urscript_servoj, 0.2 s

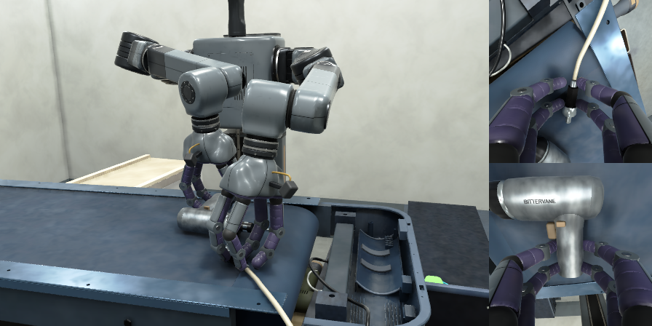R joints 100 -5 -107 60 116 -84 154, 657 151 245, -16 0 -99, -5 -100 0, 37, tips 23 -28 175, 22 28 176, -22 24 175, -22 -25 175. L joints 91 22 -116 20 -56 74 -39, 875 290 233, 16 -14 -98, 82 -53 21, 16, tips 22 18 176, 22 -16 176, -22 -20 176, -22 19 176. Torso joints 677. Camera 1568 538 582, -92 -32 -24, -32 95 -3
servoj([1.7516, -0.0887, -1.8678, 1.0426, 2.0302, -1.4707, 2.6809]) # right
rq_move(193) # right
set_thumb([0.023, -0.028, 0.175]) # right
set_index([0.022, 0.028, 0.176]) # right
set_middle([-0.022, 0.024, 0.175]) # right
set_ring([-0.022, -0.025, 0.175]) # right
servoj([1.5966, 0.3755, -2.0307, 0.3411, -0.9799, 1.2967, -0.6773]) # left
rq_move(228) # left
set_thumb([0.022, 0.018, 0.176]) # left
set_index([0.022, -0.016, 0.176]) # left
set_middle([-0.022, -0.020, 0.176]) # left
set_ring([-0.022, 0.019, 0.176]) # left
set_torso([0.677])

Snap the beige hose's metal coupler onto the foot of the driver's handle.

servoj([1.8027, -0.0472, -1.8558, 1.1038, 2.0510, -1.4829, 2.6099]) # right
rq_move(219) # right
set_thumb([0.022, 0.010, 0.156]) # right
set_index([0.022, -0.027, 0.143]) # right
set_middle([-0.022, -0.028, 0.142]) # right
set_ring([-0.022, 0.027, 0.144]) # right
servoj([1.5979, 0.3843, -2.0320, 0.3602, -0.9842, 1.2901, -0.6706]) # left
rq_move(233) # left
set_thumb([0.022, 0.019, 0.176]) # left
set_index([0.022, -0.012, 0.176]) # left
set_middle([-0.022, -0.018, 0.175]) # left
set_ring([-0.022, 0.018, 0.176]) # left
set_torso([0.679])
